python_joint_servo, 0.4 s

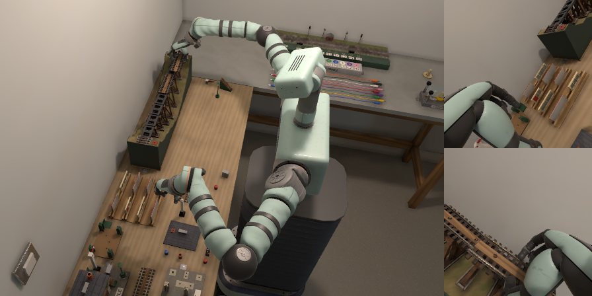R joints 68 84 -66 70 123 -57 15, 574 -481 209, -1 17 -98, 100 2 0, 19, tips 14 17 91, 14 60 92, 6 37 54. L joints 55 90 -43 131 92 -75 69, 428 261 232, 0 1 -100, -97 26 0, 39, tips 13 -4 104, 13 -74 105, 5 -36 62. Torso joints 295. Base. Camera 189 982 1394, 6 -64 -76, -98 -18 7
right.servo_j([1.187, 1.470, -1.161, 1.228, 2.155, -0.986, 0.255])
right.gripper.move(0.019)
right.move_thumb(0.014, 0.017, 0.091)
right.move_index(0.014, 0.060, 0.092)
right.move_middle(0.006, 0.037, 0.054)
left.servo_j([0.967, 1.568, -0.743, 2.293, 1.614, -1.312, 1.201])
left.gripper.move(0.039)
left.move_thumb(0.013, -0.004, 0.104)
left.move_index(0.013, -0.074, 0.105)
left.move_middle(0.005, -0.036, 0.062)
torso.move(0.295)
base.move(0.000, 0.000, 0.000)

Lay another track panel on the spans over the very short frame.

right.servo_j([1.167, 1.330, -1.125, 0.981, 2.194, -1.015, 0.104])
right.gripper.move(0.004)
right.move_thumb(0.015, 0.034, 0.085)
right.move_index(0.017, 0.043, 0.084)
right.move_middle(0.006, 0.038, 0.053)
left.servo_j([0.966, 1.571, -0.741, 2.296, 1.614, -1.310, 1.201])
left.move_thumb(0.013, -0.003, 0.104)
